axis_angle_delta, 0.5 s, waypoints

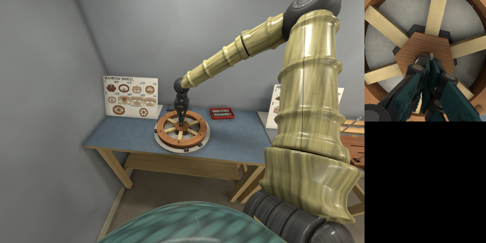R 691 -287 94, 0 0 -100, -59 -81 0, 3. Base. Head -24 43. Camera 126 -35 645, 67 -30 -68, -41 -91 0

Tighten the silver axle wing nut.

position: -0.1 0.0 0.0; rotation: 0.00 0.00 -1.00 65.7; gripper: 0.0
base: 0.0 0.0 0.0
